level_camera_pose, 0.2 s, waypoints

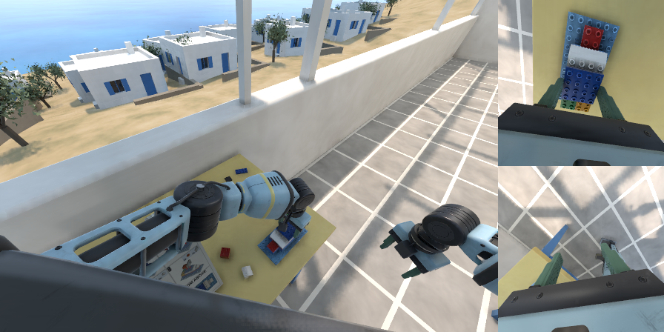R 430 575 207, -1 100 1, 25 1 -97, 72. L 148 650 348, 0 100 0, -67 -1 74, 63. Base. Head 10 44. Camera 717, 0 69 72, 100 0 0
R607644302499600501525501403072 L537662337500600500433499574063 B500500500 E500500

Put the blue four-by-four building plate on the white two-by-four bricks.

L537664337500600500433499574053
